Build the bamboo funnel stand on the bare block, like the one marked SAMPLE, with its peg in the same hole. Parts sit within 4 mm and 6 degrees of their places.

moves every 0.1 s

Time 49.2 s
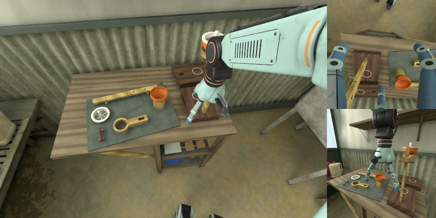C556 R538622333500600500404500526142t500418647i571541647m429541647e550515259 E516556

hold
E500491
E500472
E500452
E500449
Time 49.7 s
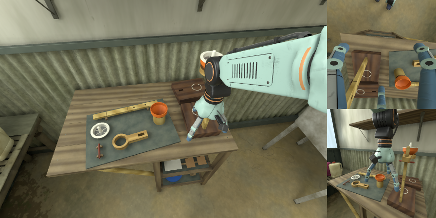C548 R538624331500600500404500526142t500418647i571541647m429541647e550517257 E516548

E500463
hold
hold
hold
hold
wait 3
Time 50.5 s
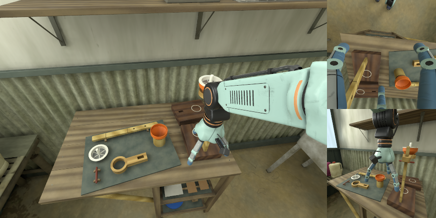C543 R538626330500600500404500526142t500418647i571541647m429541647e550519256 E516543

B500502500
B499504500
B499507500
B499510500
B499514500
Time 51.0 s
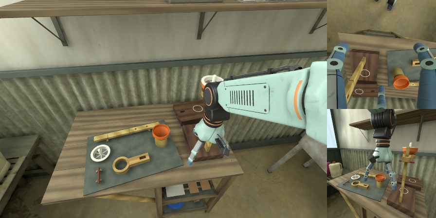C543 R538626330500600500404500526142t500418647i571541647m429541647e551519256 E516543

B498516500
B498518500
B498521500
B497523500
B497526500
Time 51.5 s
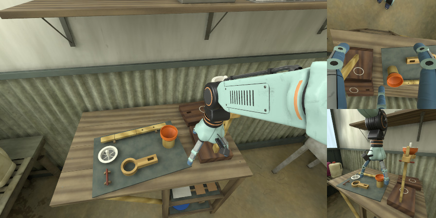C543 R538626330500600500404500526142t500418647i571541647m429541647e551519256 E516543

B497528501
B496529501
B496531500
B496534500
B496535500
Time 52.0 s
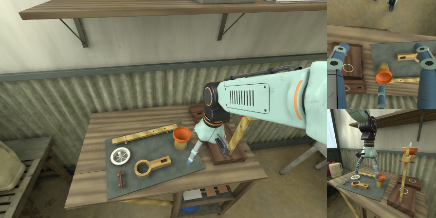C543 R538626330500600500404500526142t500418647i571541647m429541647e552519256 E516543

B496536500
B496537500
B496538500
B496538500
B495538501
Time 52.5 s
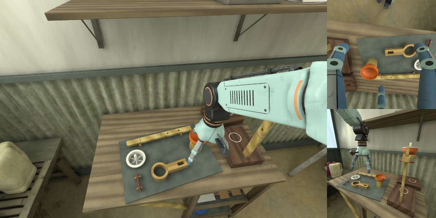C543 R538626330500600500404500526142t500418647i571541647m429541647e552519256 E516543

B495539501
B496539500
B496539500
B495538500
B495538500
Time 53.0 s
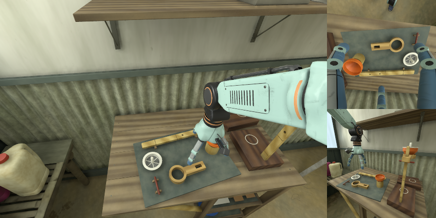C543 R538626330500600500404500526142t500418647i571541647m429541647e552519256 E516543

B496537500
B496536501
B496535501
B496533500
B496531500
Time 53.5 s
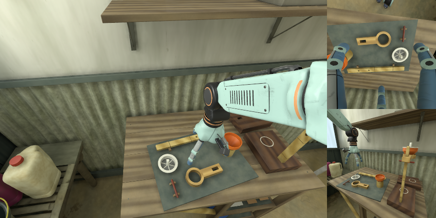C543 R538626330500600500404500526142t500418647i571541647m429541647e552519256 E516543

B497530500
B497528500
B497525500
B497523500
B498521500
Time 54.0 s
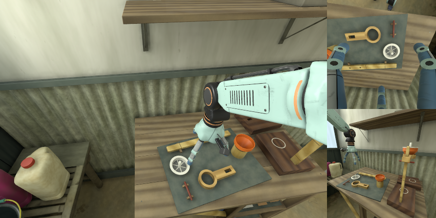C543 R538626330500600500404500526142t500418647i571541647m429541647e551519256 E516543

B498519500
B498516500
B498513500
B499510500
B499508500
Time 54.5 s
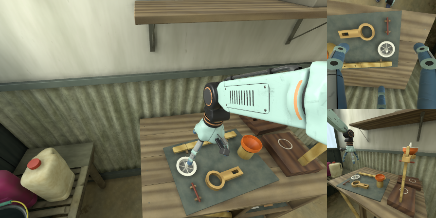C543 R538626330500600500404500526142t500418647i571541647m429541647e551519256 E516543

B500505500
hold
hold
hold
hold
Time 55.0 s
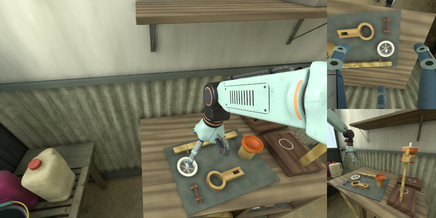C543 R538626330500600500404500526142t500418647i571541647m429541647e550519256 E516543

hold
R500502505499509500500t500505500i495497500m505497500
R502503510499520499500t500512500i490494500m510494500
R502505514499528499500i490494500m510494500
R502507516499533499500t500510499i491495499m509495499
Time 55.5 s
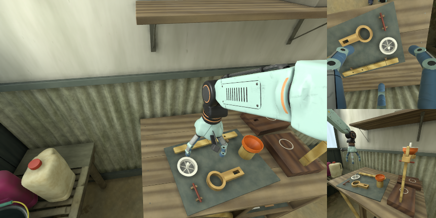C543 R539628335501600498417502556124t500429647i561535647m439535647e550521261 E516543

R503507517498535498500t500506500i491495500m509495500
R503508517498537498500t500505500i490495500m510495500
R503509517499537498500t500505500i490494500m510494500
R503509516499537497500t500507500i490494500m510494500
R503509516499536497500t500508500i490494500m510494500
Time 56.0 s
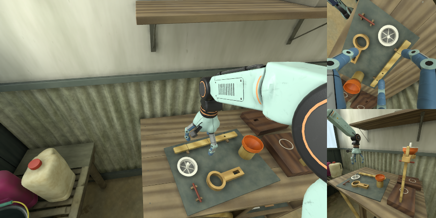C543 R540633344503600494473507596096t500439647i547527647m453527647e549528271 E516543

R504510515499537497500t500508500i490494500m510494500
R504510515499537496500t500508500i491495500m509495500
R504511515499537496500t500508500i496498500m504498500
R504511514500536496500t500509500i497498500m503498500
R504512514500537495500t500510500
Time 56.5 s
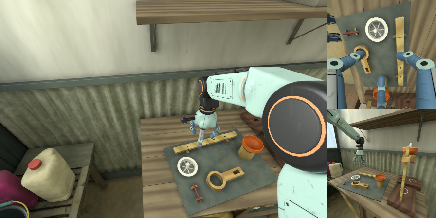C543 R543638352504599489542508590074t500452647i538522647m462522647e548536281 E516543

R504512513500537495500t500503500i493496499m507496499
R504512513500537495500t500514497i479488494m521488494
R504512513500536495500t500505499i494497499m506497499
R505513513500537495500t500501500i505503501m495503501
R505514511500537494500
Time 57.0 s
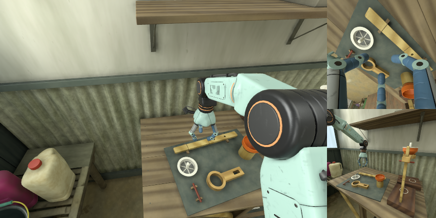C543 R545645359505599485591501541058t500460646i531518646m469518646e548545289 E516543

R505514510500536494500
R504514511500536493500
R504514511500537493500
R505514510500536493500
R506514509500536493500
